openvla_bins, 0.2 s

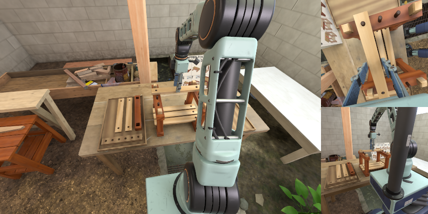R 101 -128 741, -1 66 76, 14 75 -65, 50. Base. Camera 1458, 0 -66 -75

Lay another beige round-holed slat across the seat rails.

115 126 122 128 128 128 93 128 128 128
